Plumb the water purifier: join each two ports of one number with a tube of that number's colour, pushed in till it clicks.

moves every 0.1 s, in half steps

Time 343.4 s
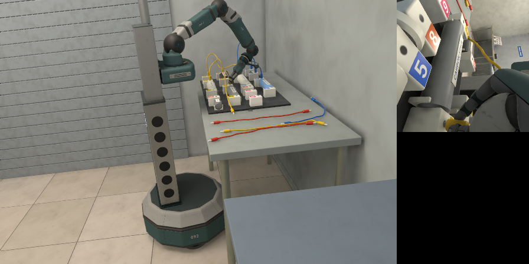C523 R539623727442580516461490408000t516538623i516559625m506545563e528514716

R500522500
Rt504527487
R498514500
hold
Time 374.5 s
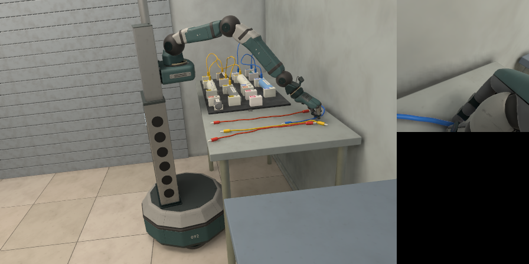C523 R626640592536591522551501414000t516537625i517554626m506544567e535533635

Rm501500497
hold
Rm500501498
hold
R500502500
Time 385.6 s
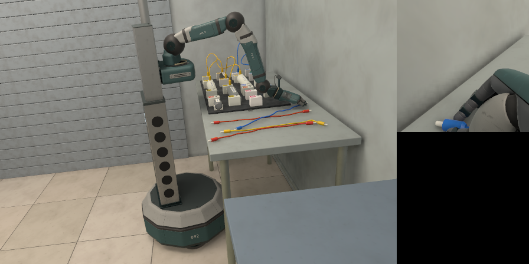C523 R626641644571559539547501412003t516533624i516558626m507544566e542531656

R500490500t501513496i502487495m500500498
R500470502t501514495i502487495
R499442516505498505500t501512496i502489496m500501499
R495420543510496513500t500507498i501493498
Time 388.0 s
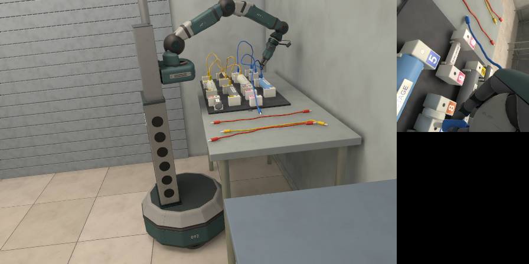C523 R582601714461581543450521416003t515534624i517558626m507545563e536514696

R411542527478500530500
R438554518487498518500
R461560510493496509500
R475558506t503508497i500490496
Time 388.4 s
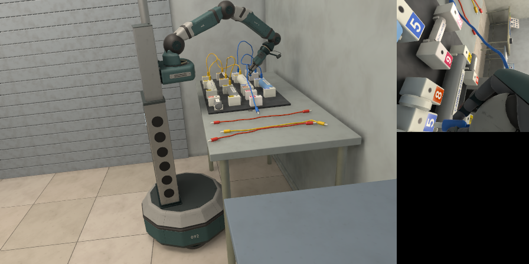C523 R568611718449579534449504414003t516534624i517558626m507545563e536518702

R486542502t503505499i499494498
R494522501
Ri500495498
R500500500m500500501
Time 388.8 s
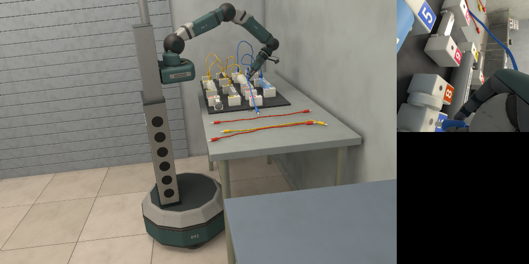C523 R566617718448579533450503414004t517533624i516558626m507545563e537520703

hold
R500500498
R502506498
R502508498
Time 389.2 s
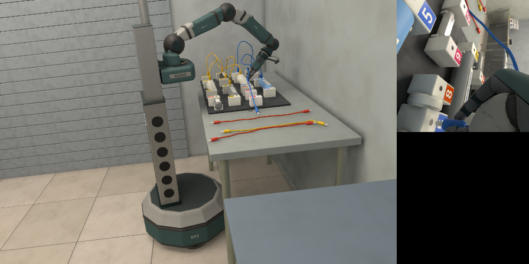C523 R566617718448579533450503414004t517534624i516559625m507545564e537520703

R500508500
R500508500t500505498
R500508500
R500508500
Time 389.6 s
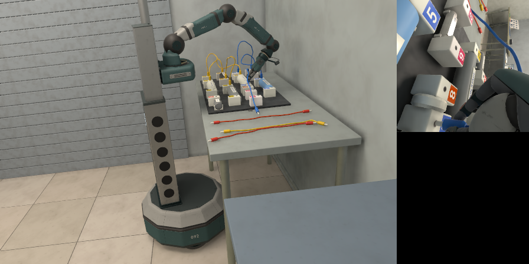C523 R566619718448579533449503414004t517533624i516559625m507545564e537522703

R498508502498500502500
R498506502
R498506502496500503500
R498506502
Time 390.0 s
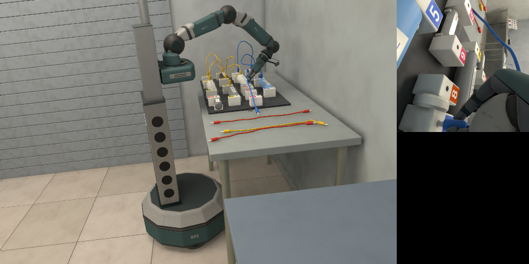C523 R566620718447578533449502414003t516534623i516559625m507545564e538523703

Rt501506499i501493498
Rt501507498i501491497m500500499
Rt502509498i502490497
Rt502510497i502488496
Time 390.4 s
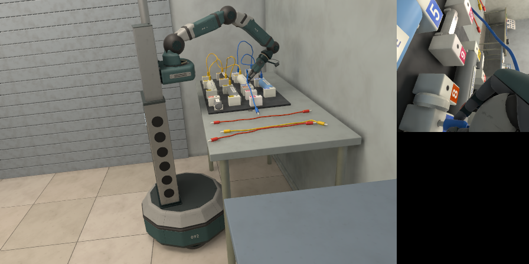C523 R566621719447578532449501414003t516534624i516558625m507545563e538524704

R502502502495502505500t502518494i503481493m500499500
R505504505486506512500t504528488i506471486
R505506507484506513500t504529487i506471485
R503512506489504508500i506470485
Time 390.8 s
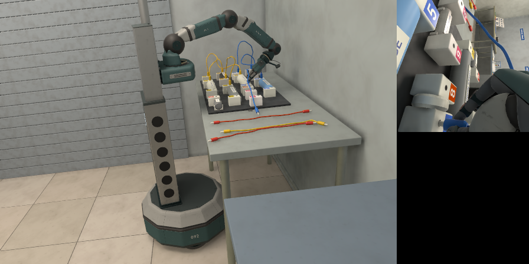C523 R567621719443577528447492416001t516535623i516558625m507544563e540530705

R500516502m500501499
R500518500
R502518500
R500520500
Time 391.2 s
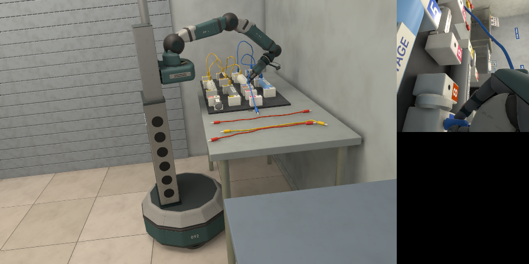C523 R567623719442577527447489416001t515536623i516559626m507545563e540533706

R500520500
hold
hold
R500504500
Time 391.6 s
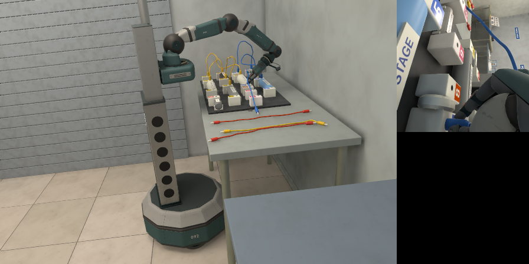C523 R567624719442577527447489416000t514537623i516559626m507545563e541534705

R500496500
R500494500
Rt504520492i505475489
Rt500507498i501491498
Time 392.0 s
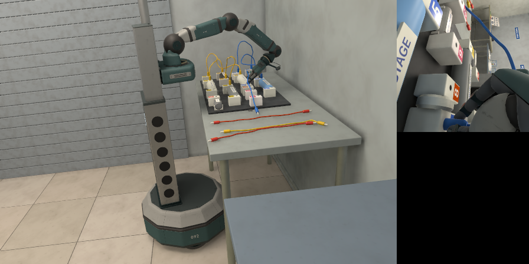C523 R566623719442577527447490416001t516536623i516559626m507545562e540533705

Rt499499500i500501500
Rt499497500i500503500
Rt499496499i500505499
R500500500t499491500i499508499m500499505
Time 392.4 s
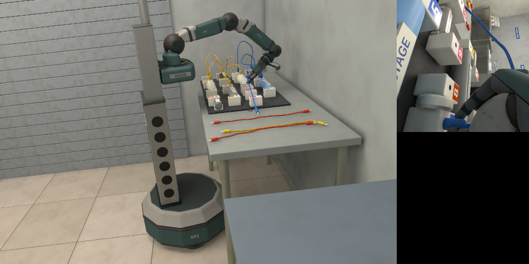C523 R567623719442577527447490416006t515533623i516563626m507545562e540533705

Rt500494501m500498507
Ri500503500m500499504
Rt500499501m499498504
Ri500499500m499499504
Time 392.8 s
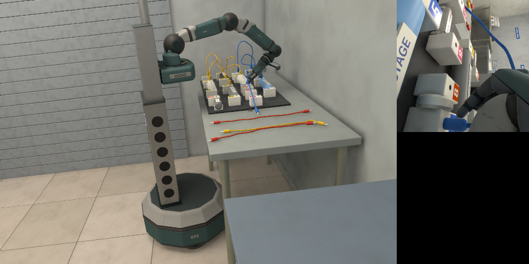C523 R567623719442577527447490416014t515527624i515568625m506543570e540533705

Ri500499500m500499504
hold
Rm500501502
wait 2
R517484491500502500500m500501501
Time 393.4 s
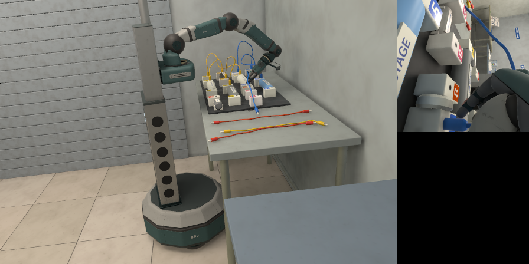C523 R567623719442577527447490416014t515527624i515568625m506543573e540533705

R534460484502506500500
R543424479506506489500
R539400476513504478500
R522414460527498469500
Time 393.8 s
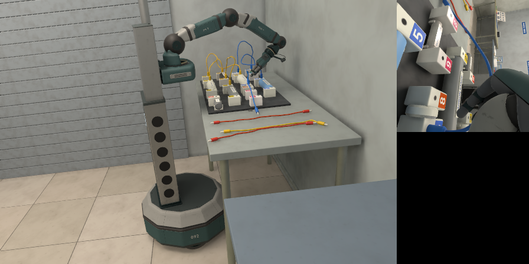C523 R574610716449580533443498418014t515527624i515568625m506544574e539524700

R505450441539490465500t500501500i500499500
R492480428543480465500t500501500
R486492427541476465500t501500500
R483498430537472464500t500499500
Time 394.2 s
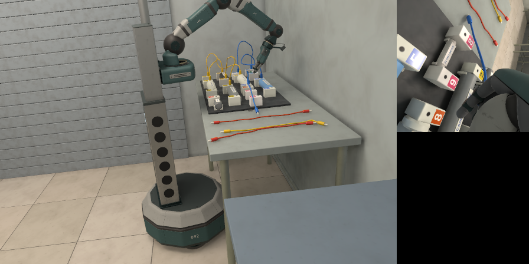C523 R575603702464578551456534417013t515527624i515567625m506544574e530501688

R481500430534468462500
R481500430528464459500
R483500430524464458500
R483500430517462455500
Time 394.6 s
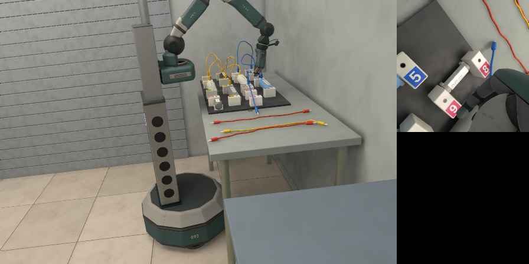C523 R571603687472575560490559420014t515526624i515567625m506544574e518487678

R483500432511460456500
R483498432503460455500
R483498432497460456500
R483498432491460457500
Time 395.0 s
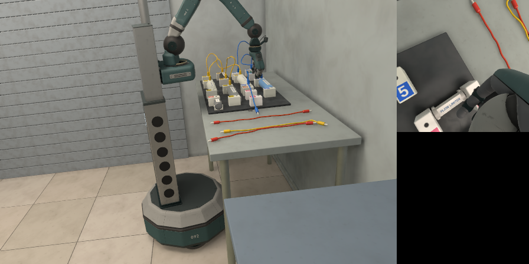C523 R568603673480581556531559426014t515526624i515567625m506544574e506479671

R483498432485460458500
R483500432479460461500
R483504432474460462500
R483508432470462464500
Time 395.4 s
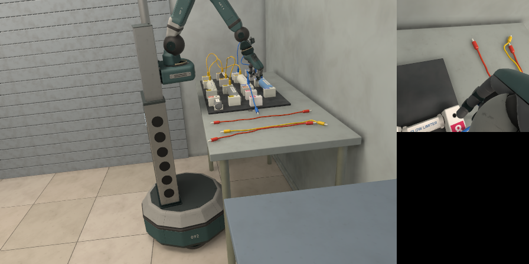C523 R565603659491591540566536434014t515526624i515567625m506544574e497475668

R481514432464464467500
R481522434461466470500
R482532436457468472500
R484546438453470475500
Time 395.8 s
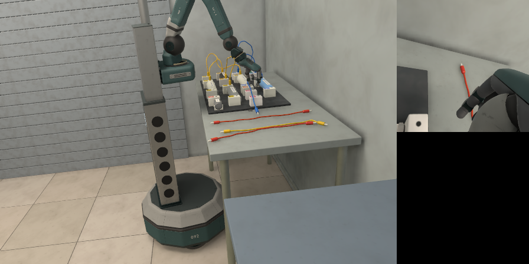C523 R562608645505599514585503447014t515526624i515567625m506544574e498476663

R484560440452472477500
R485572444452476481500
R486578450455480483500
R485574456459484486500
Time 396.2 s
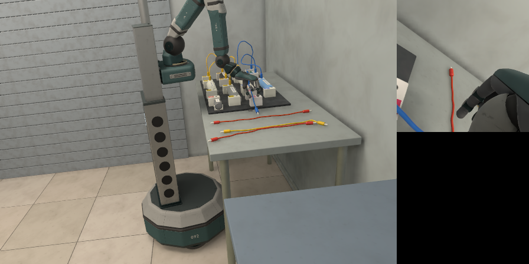C523 R559622633518597483591477467014t515526624i515567625m506544574e514489652

R488564463464488490500
R492538477477494494500
hold
hold
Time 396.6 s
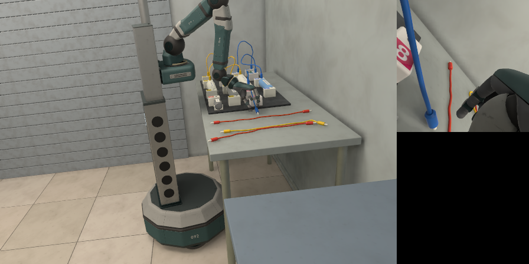C523 R558630627524592468592468476014t515526624i515567625m506544574e523502644

hold
R509514507500498500500
R518526511500496500500
R521530515500494500500
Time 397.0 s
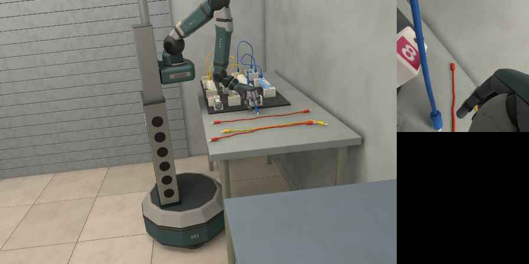C523 R559633628525592468592467478014t515526624i515567625m506544574e525505644

R515526516
R510522515500496500500
R508518513500496500500
R507510507
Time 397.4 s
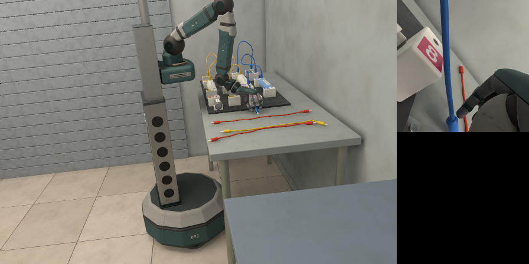C523 R562638631526592469593468481014t515526624i515567625m506544574e529510645

hold
R500500502
Rt500505500i500495500
hold
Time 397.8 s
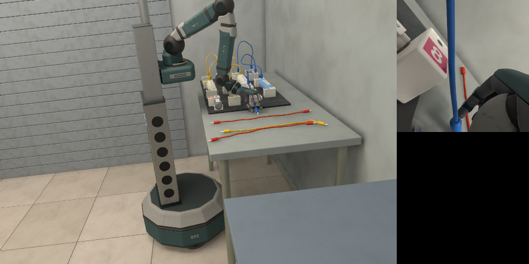C523 R562638631526592469593468481013t515527624i515566626m506544574e530510645

Rt500505500i500495500
Rt500504500i500494500
Rt500504500i501494500
Rt500504500i501494500
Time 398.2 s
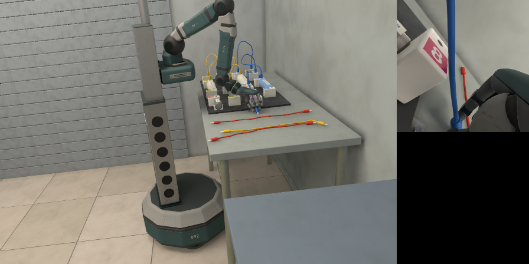C523 R562638631526592470593468481004t515532625i516560626m506544574e530510645

Rt500502499i500497499
Rt501506498i501493497m500500498
Rt501510497i502490496m500500497
Rt501511497m500500497
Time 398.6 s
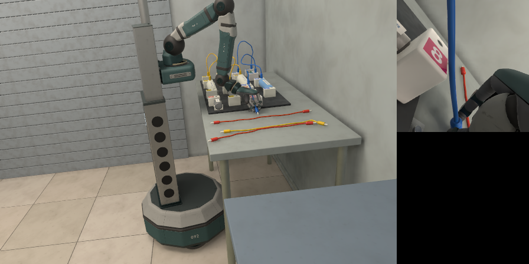C523 R562638631526592470593468481003t515533624i516558625m506544572e530510645

Rt501511497i501490497m500500497
Rm500500497
Rm500500497
Rm500500497
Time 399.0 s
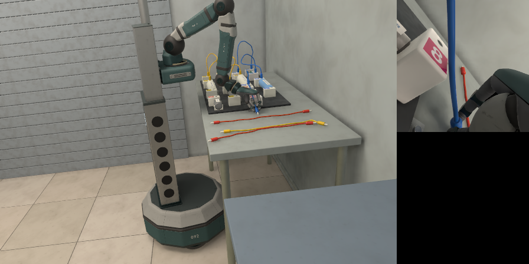C523 R562638631526592470593467481003t515533624i516558626m507544568e530510645

hold
Rm500500497
hold
Rm500500497
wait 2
R497478494500502500500t502515495i503485494m500501499
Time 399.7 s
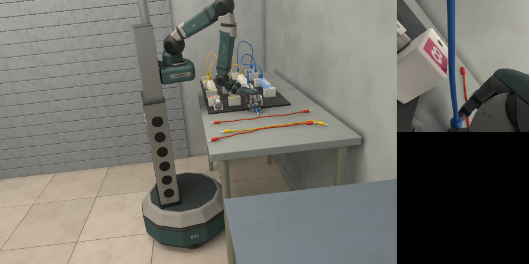C523 R562638631526592470593468481003t515533624i516558626m507544564e530510645

R497454494504504499500t502517494i503484493
R506426513514506496500t502518494i503483494
R520410537523506492500
R533398553531508489500t502517494
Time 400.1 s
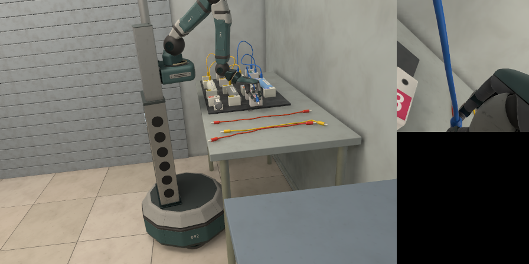C523 R565622636528594479591467474002t515534624i516558626m507545563e521496651

R540396558535508488500
R543402568539508490500
R547414579545510491500
R549436589549512490500
